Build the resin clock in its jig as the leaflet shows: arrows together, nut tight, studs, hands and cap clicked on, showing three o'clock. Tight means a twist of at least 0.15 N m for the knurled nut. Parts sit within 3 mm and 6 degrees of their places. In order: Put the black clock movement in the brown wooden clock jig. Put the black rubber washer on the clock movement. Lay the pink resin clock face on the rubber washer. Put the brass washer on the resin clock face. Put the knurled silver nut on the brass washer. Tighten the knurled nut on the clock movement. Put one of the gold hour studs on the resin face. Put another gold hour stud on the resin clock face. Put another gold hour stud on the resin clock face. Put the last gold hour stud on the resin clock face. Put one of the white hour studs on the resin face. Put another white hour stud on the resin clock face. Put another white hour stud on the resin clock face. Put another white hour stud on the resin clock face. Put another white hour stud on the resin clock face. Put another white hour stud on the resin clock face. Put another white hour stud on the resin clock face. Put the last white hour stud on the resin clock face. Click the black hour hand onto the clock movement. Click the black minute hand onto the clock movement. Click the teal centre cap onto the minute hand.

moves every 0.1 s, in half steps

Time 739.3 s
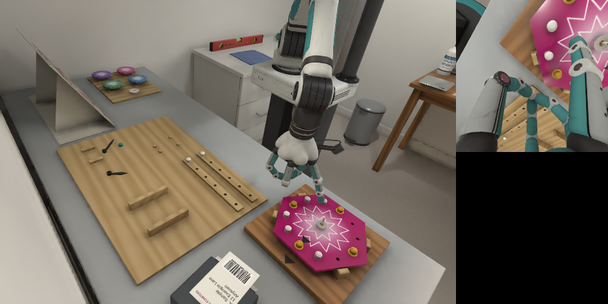C537 R553622383500600500414500448009t500487631i593469644m508510632r493510632l410471645e563497464

R591490441500508498500
R593488441500508500500
R593488443498508500500
R591490445498506498500
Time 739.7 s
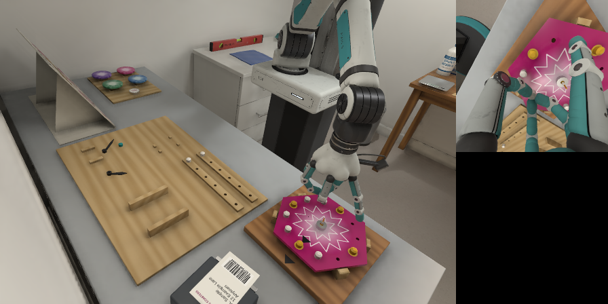C537 R573620369499600501411500454009t500487631i593469644m508510632r493510632l410471645e571503456

R587494445498506498500
R573508454498506500500
R550530469500504500500
R527542484
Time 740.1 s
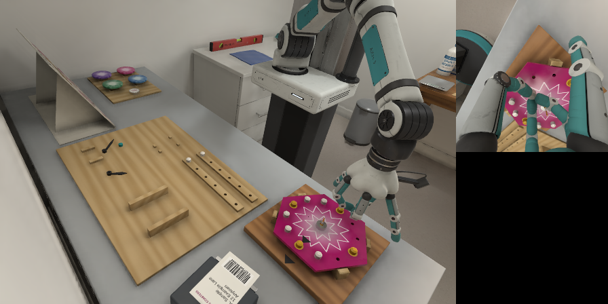C537 R588622359499600501410500457009t500487631i593469644m508510632r493510632l410471645e578512449

R512538495
R502522500
R500508502
R500500504
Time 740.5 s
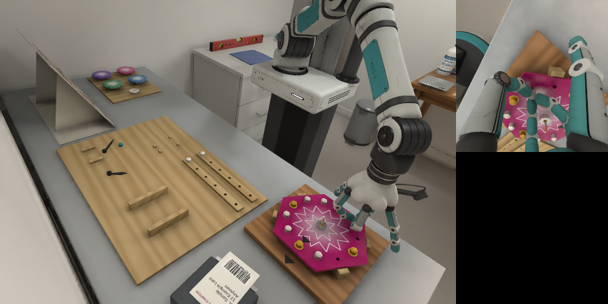C537 R590628358500600501410500457009t500487631i593469644m508510632r493510632l410471645e578515446

R500498504
hold
R498500502
R498504504
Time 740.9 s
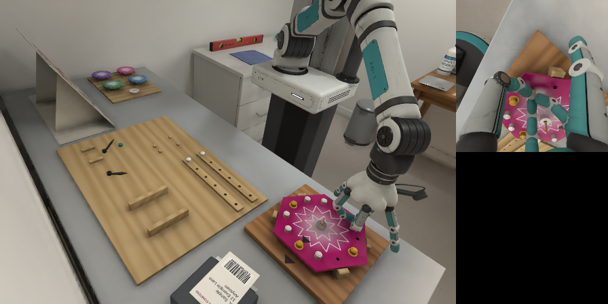C537 R589629358500600500410500457009t500487631i593469644m508510632r493510632l410471645e578515446

R500508504
R500508504
R500506502
hold
